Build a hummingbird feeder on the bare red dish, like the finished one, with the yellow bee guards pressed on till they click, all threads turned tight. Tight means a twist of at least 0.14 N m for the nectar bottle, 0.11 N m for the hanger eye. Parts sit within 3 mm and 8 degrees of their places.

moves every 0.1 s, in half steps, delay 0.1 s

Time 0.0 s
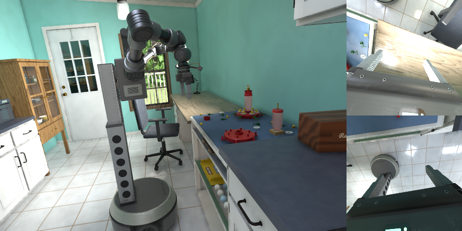C514 R516544515500600500521500402110e471458476 L530542740500600500479500598110e469461747

hold
B500500497
B501500490
B502500479
R499500498 B503500468
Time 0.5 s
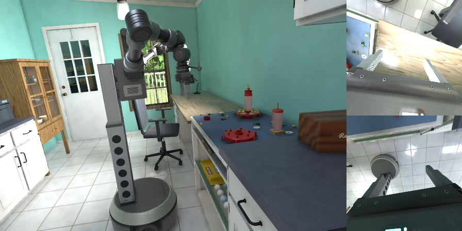C514 R514544514500600500519500402110e470458475 L532542738500600500480500598110e471461746

L503498497 B504500459
L502498495 B505500449
R499500498 B506500441
R499500498 L501500497 B506500435
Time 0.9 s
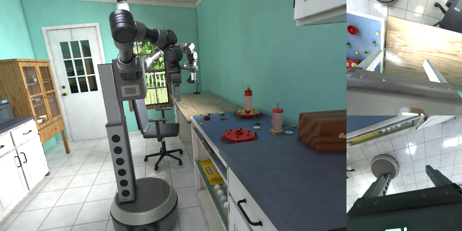C514 R501544501500600500506500400110e454458470 L550542720500600500494500600110e488461739

B506500431
R497500499 B507499426
R497500499 B508499423
B508499421
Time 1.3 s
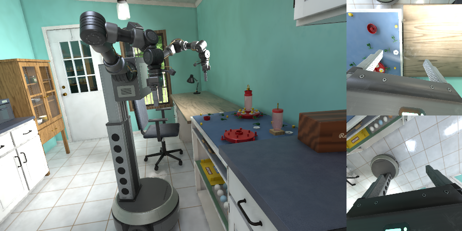C514 R477544485500600500484500401110e426458464 L573542688500600500516500599110e516461720

B507499422
B507499424
B507499426
B507500431
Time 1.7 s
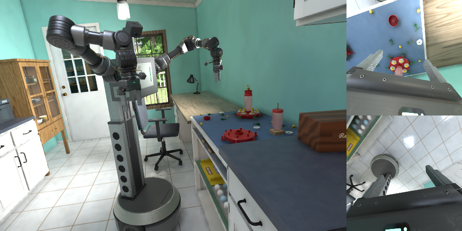C514 R448544473500600500461500408110e393458466 L590542648500600500539500592110e542461692

B506500437
B506500443
B505500450
B504500458
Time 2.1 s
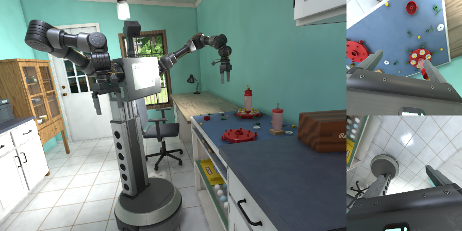C514 R424544470500600500444500417110e367458473 L596542614500600500556500583110e558461666

L499500503 B503500468
R503498501 L500500504 B502500478
B501500488
L502500506
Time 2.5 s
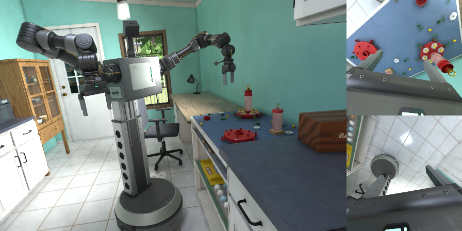C514 R412544469500600500437500422110e354458479 L596542599500600500563500578110e564461651

hold
R501500502
hold
hold
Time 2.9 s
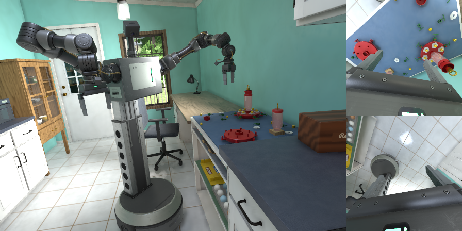C514 R412544470500600500437500422110e354458480 L596542599500600500563500578110e564461651

L499500498
hold
hold
L501512517500506500460
L502526534500512500460
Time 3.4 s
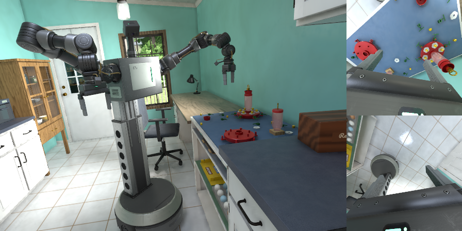C514 R412544470500600500437500422110e354458480 L596542599500600500563500578110e564461651

L502544560500522500460
L504556579500528500500
L504564590500532500460
L505566592500534500470
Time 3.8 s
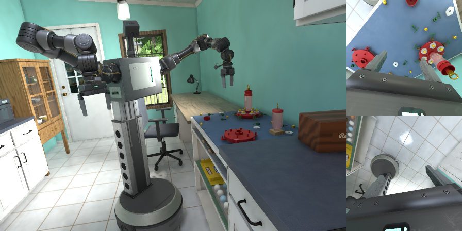C514 R412544470500600500437500422110e354458479 L597550610500600500573500568081e566466661

L504566590500534500500
L504566590500532500500e498552577
L503568592500532500500e497564578
L503568592500534500500e491564576
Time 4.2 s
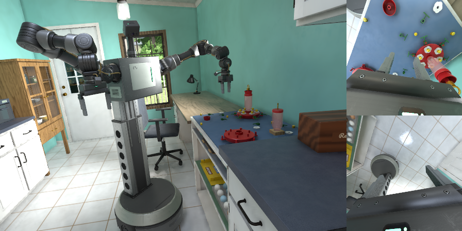C514 R412544470500600500437500422110e354458479 L598564628500600500587500549051e566475677

L505566592500534500500e487564571
L505566592500534500500e482560569
L504566590500532500500e479560563
L504566590502534499500e477556558
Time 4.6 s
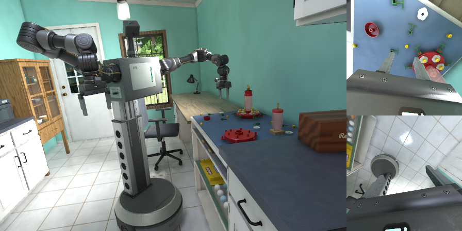C514 R412544470500600500437500422110e354458479 L598578647500600500597500526051e563489693

L505566592502534499500e474552555
L506566589500534500500e474550550
L504562581500534500500e477540543
L503556568499532498500e480530530
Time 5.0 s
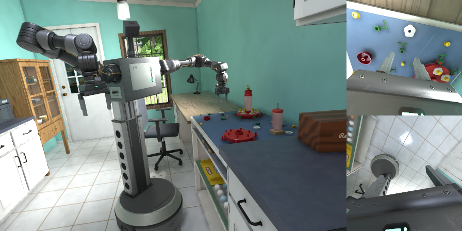C514 R412544470500600500437500422110e354458480 L599592666499600500600501502051e558500704

L501548554499522498500e485524522
L501540543502512499500e491518510
L500532526e496512502
L501524508e501510497
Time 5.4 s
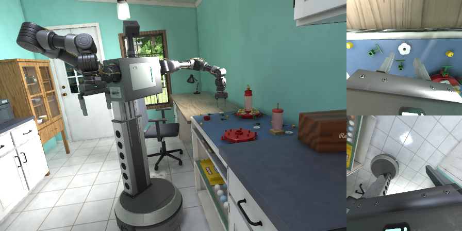C514 R412544470500600500437500422110e354458480 L600603679500600500599500485051e555505708

L500512500
hold
hold
hold
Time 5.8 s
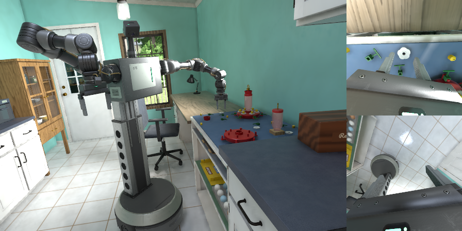C514 R412544470500600500437500422110e354458480 L600606680500600500599500485051e555507708

hold
L498516496498498501500
L499530494
L500540496500498500500
L501540497499498498500
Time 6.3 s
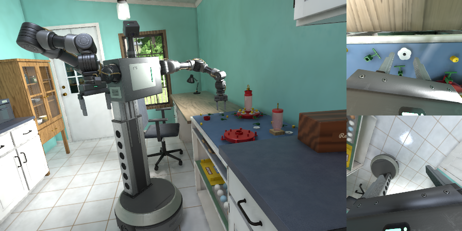C514 R412544470500600500437500422110e354458480 L599609679500600500599500486051e556507707

L499532498
L498518501
L500508500
hold
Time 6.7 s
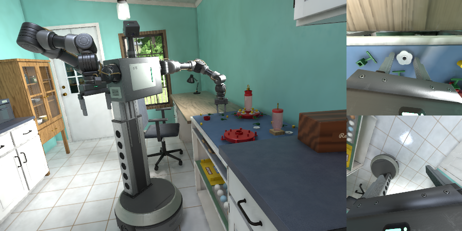C514 R412544470500600500437500422110e354458480 L599616679500600499599500487051e557509705

hold
L500500500500500500480
hold
hold
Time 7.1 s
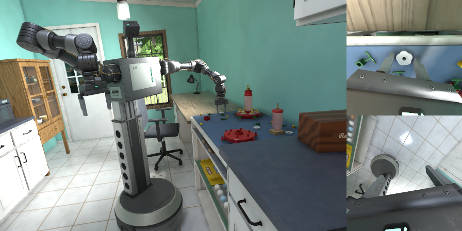C514 R412544470500600500437500422110e354458480 L600616679500600499599500487051e557509705

hold
hold
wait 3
L500480500
L498456494500498500500
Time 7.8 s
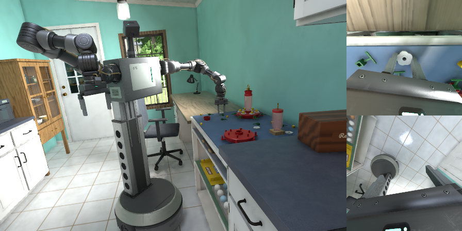C514 R412544470500600500437500422110e354458480 L600616679500600499599500487036e557509705

L495432474500496500500
L491424449501494502500
L489434420501492502500
L488456401501492502500
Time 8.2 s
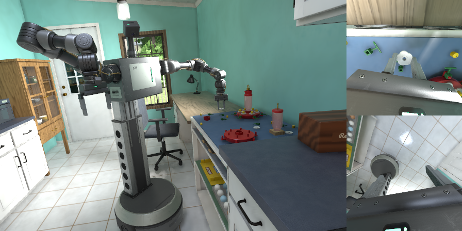C514 R412544470500600500437500422110e354458480 L599604674500600499599499489036e556506707

L487478388500492500500
L486490386500492500500
L484496387500494500500
L483496385498494501500
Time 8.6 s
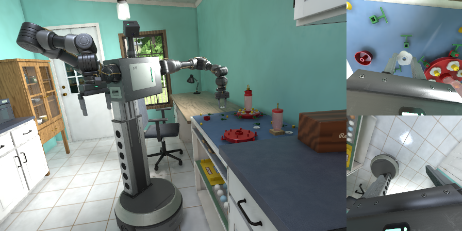C514 R412544470500600500437500422110e354458480 L596598652500600500600500495036e563504696

L481498386498494501500e533494416
L483498385500494500500e533494410
L484496387500494500500e529494407
L485496384500494500500
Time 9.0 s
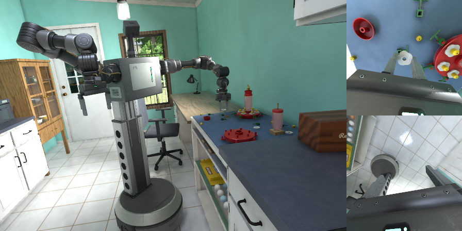C514 R412544470500600500437500422110e354458480 L593597628500600500600500500036e570503679

L483496385498494501500
L483500385498494501500
L484496387500494500500
L483496385500494500500
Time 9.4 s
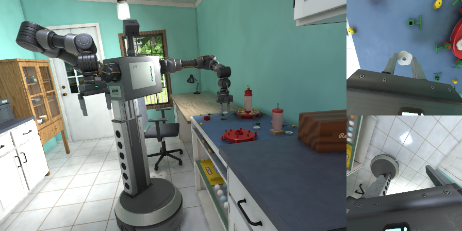C514 R412544470500600500437500422110e354457479 L590597604500600499600500504036e574504658

L484496387500494500500e495500393
L486496386499494498500e488500392
Re501500502 L486496386499494498500e480492387
L484496387500494500500e473484383
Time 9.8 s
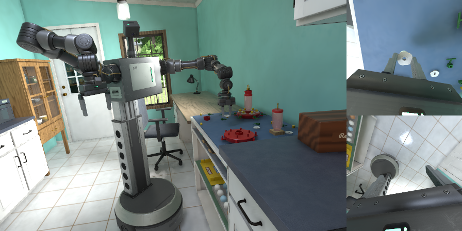C514 R412545470500600500437500422110e354458480 L586596580500600500600500509036e573505635

L484498387500494500500
L484496387499494498500
L484500392499492498500
L485502400
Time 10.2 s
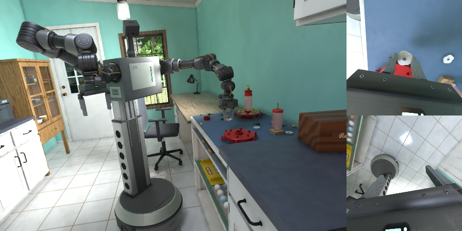C514 R412544470500600500437500422110e354457479 L583596557500600500599500513036e566504611

L488508416498496501500
L491514434500496500500
L496518460
L499516478
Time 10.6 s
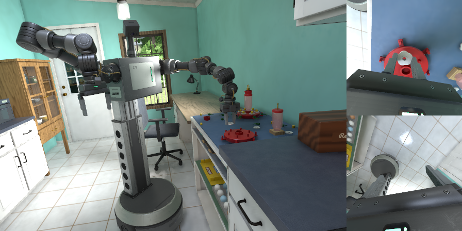C514 R412544470500600500437500422110e354457479 L580597539499600500599501517036e553508590

L502512495
L500510500
L501506502
L502504499
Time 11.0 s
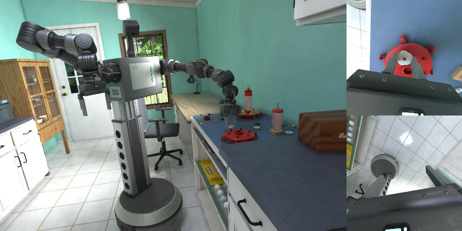C514 R412544470500600500437500422110e354457479 L580600536500600500599500517036e549512586

hold
L500500500
hold
hold
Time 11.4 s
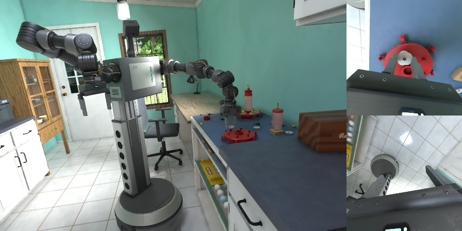C514 R412544470500600500437500422110e354457479 L580601536500600500599500517036e548512585

hold
L501500502
L500502504
L501506506
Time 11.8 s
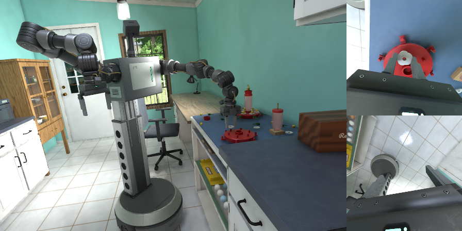C514 R412544470500600500437500422110e354457479 L580601536500600500599500517036e549512586

L500510504
L501512502
L500512500
L500512500
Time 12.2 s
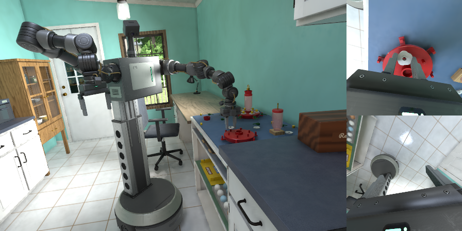C514 R412544470500600500437500422110e354457479 L581602537500600500599500517036e549513586

L498512501
L498512501
L500512500
L500512500
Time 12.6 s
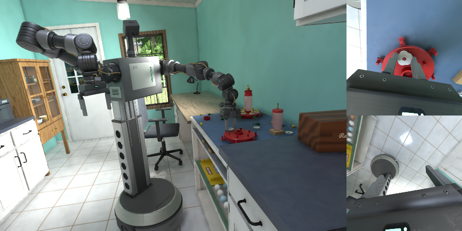C514 R412544470500600500437500422110e354457479 L580605537500600500598500517036e548515586

L500508500500500500511
hold
hold
hold
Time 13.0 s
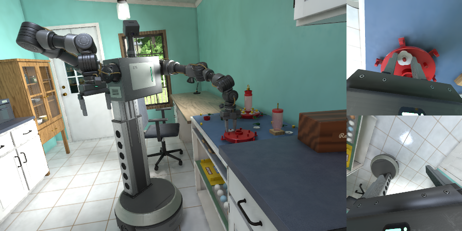C514 R412544470500600500437500422110e354457479 L580607537500600500599500517036e547516585

hold
hold
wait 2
L501480502498502501500
L497460508500508500482
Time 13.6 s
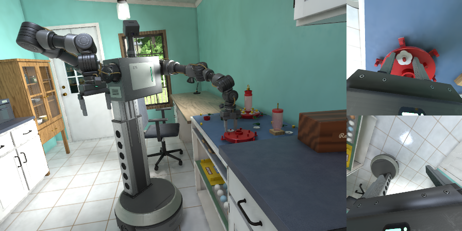C514 R412544470500600500437500422110e354457479 L580606537500600500599500517047e547516585

L487450532500518500500e557442561
L473456558500530500500
L465470576498536501500
L460486585500538500500
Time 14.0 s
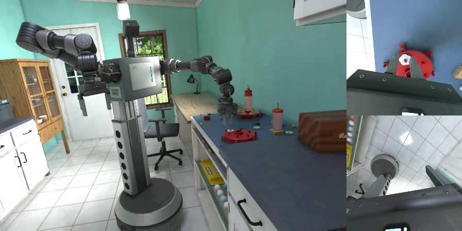C514 R412544470500600500437500422110e354458479 L577597544500600499600500502029e558507597

L456500595500538500500
L450506602501538502500e542486597
L448510607501538502500e533486592
L448510607501538502500e527492588
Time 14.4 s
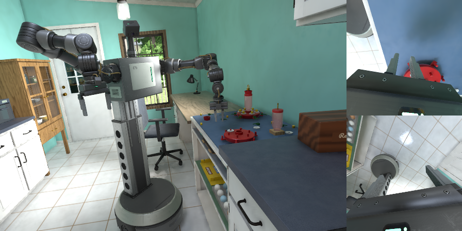C514 R412544470500600500437500422110e354458480 L568597564501600499597499475029e569502617

L449512609501538502500
L450510606501538502500
L448512607502538499500
L451512604502536499500
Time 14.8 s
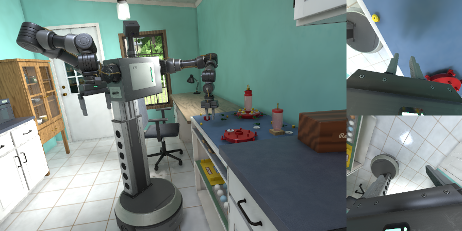C514 R412544470500600500437500422110e354458480 L557599586500600499586499450029e573502636

L454512596501536502500
L461514582501534502500e502506556
L467516569501526502500
L474518555500516500500
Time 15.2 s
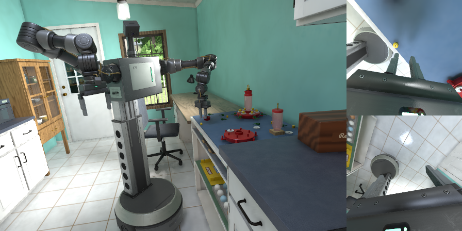C514 R412544470500600500437500422110e354458480 L548602605500600499571499430029e575503650

L484518533
L495518513
hold
hold
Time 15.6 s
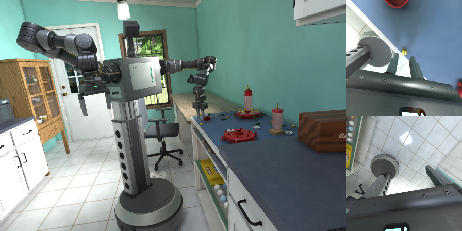C514 R412544470500600500437500422110e354458480 L545606611500600499568499426029e574506655

hold
L500500500
hold
L500508500
L500522500
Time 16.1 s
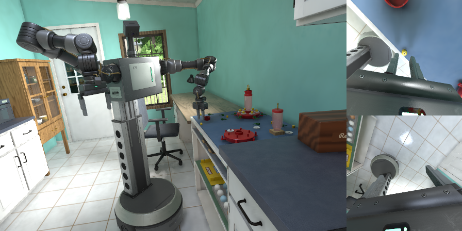C514 R412544470500600500437500422110e354458480 L545606610500600499568499427029e574507655

L500534500
L500538500
L502534499502500499500
L500524500
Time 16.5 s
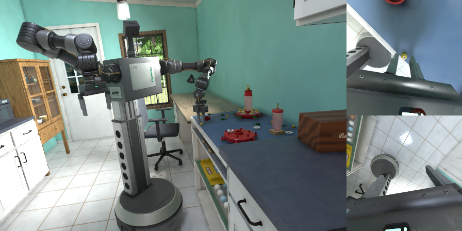C514 R412544470500600500437500422110e354458480 L545613610500600499568500427029e574511655

L500514500
hold
hold
hold
L500500500500500500470
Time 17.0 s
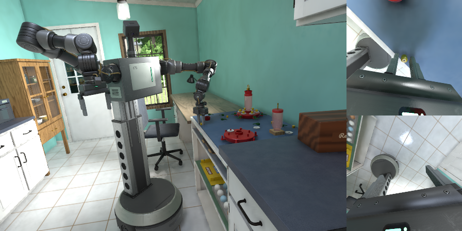C514 R412544470500600500437500422110e354458480 L545615610500600500568500427029e574514654

hold
hold
hold
hold
hold
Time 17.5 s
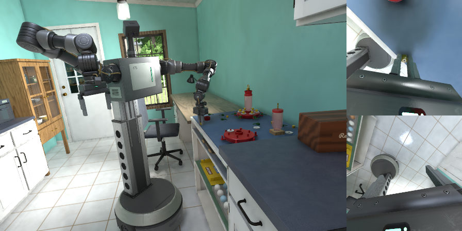C514 R412544470500600500437500422110e354458480 L545615610500600500568500427016e574514654

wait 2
L500480500500502500500
L502458495500504500500
L510434478500508500500
Re502500499 L519424457500510500500e502436475
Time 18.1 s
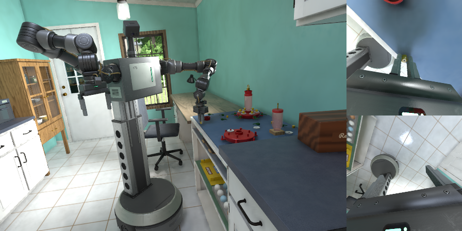C514 R412544470500600500437500422110e354458480 L546611610500600500567500426016e574511654

L532434432500514500500e500442454
L541454413500516500500e496458436
L545476402501514502500
L548488399500512500500
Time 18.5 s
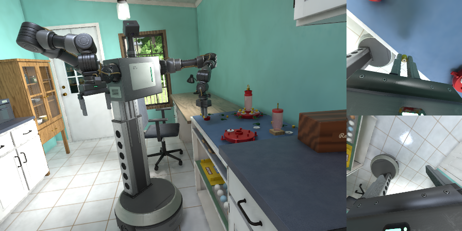C514 R412544470500600500437500422110e354457479 L552598597500600500560500420016e574500646

L548496399500512500500
L548496399499512498500
L548496399497512499500
L548494399497512499500
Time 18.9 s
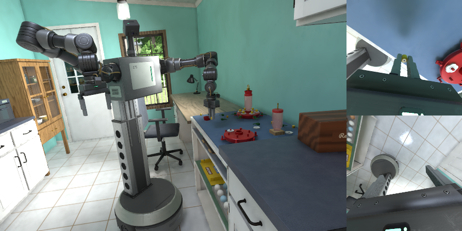C514 R412544470500600500437500422110e354457479 L563596574500600500551500414016e571499625

L548494399499510498500e467496409
L550496398499510498500e456498399
L548498403499512498500
L544502411499512498500
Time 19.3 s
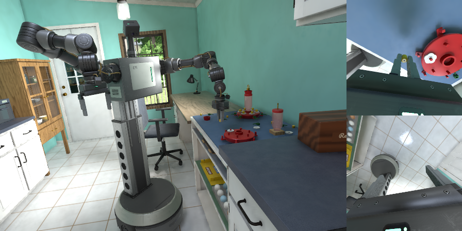C514 R412544470500600500437500422110e354458479 L572596555499600500545500411016e565499610

L536510426499510498500
L528514444499506498500
L518518466
L510516483
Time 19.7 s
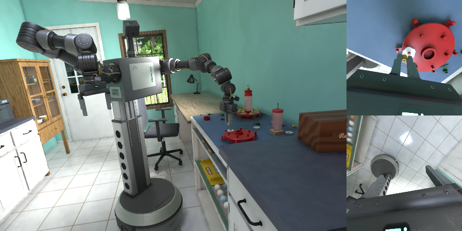C514 R412544470500600500437500422110e354458480 L579597539500600500539500408016e554504592

L504514494
L502510499
L501506502
L501504502
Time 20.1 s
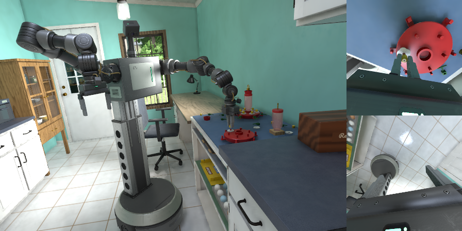C514 R412544470500600500437500422110e354458480 L580600537500600500539500408016e551508588

hold
hold
hold
L498502501
hold
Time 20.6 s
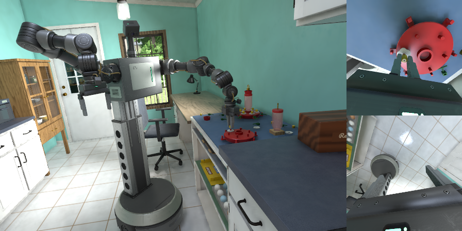C514 R412544470500600500437500422110e354458480 L581600537500600500539500408016e551508588

L499506503
L501508502
L500512500
L500512500
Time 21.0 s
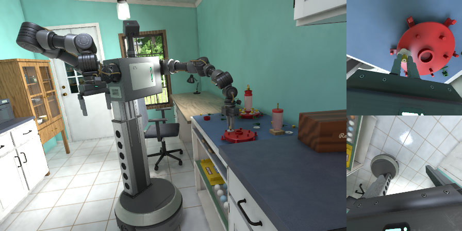C514 R412544470500600500437500422110e354458480 L580602537500600500539500408016e551509588

L500512500
L500512500
L500512500
L500512500
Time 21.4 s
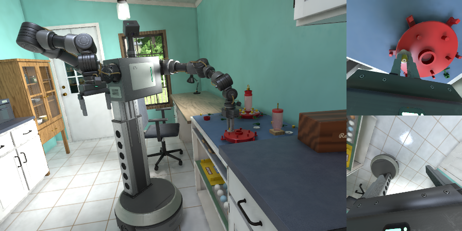C514 R412544470500600500437500422110e354458480 L580604537500600500539500408016e550511587

L500516500
L501518502
hold
L500514500
L500510500
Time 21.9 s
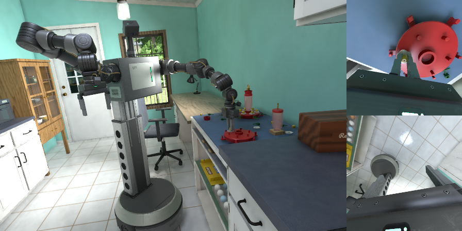C514 R412544470500600500437500422110e354458479 L580604537501600499539499408016e550512587

L500506500
L500500500
L500496500
L500494500
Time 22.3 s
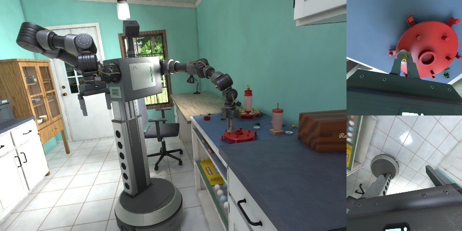C514 R412544470500600500437500422110e354458480 L580604537500600500539500408016e550511587

hold
hold
hold
L500498500
hold
